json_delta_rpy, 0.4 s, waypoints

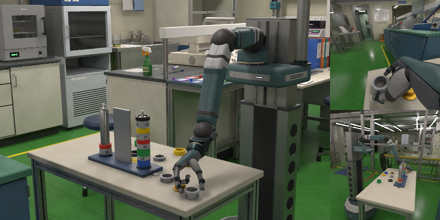R 726 240 30, 31 63 -71, 90 -45 0, 37, tips 15 10 125, 15 81 126, 6 44 74. Base. Camera 1730 1159 593, -68 -70 -22, -72 70 -1

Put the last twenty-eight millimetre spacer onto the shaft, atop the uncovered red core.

{"arm": {"position": {"x": 2.2, "y": 4.0, "z": -5.1}, "rotation": {"roll": 0.1, "pitch": -0.1, "yaw": -0.1}, "grip": 0.28, "thumb": {"thumb_x": -0.1, "thumb_y": 6.2, "thumb_z": 0.0}, "index": {"index_x": 0.0, "index_y": -9.5, "index_z": 0.0}, "middle": {"middle_x": 0.0, "middle_y": 0.0, "middle_z": 0.1}}}
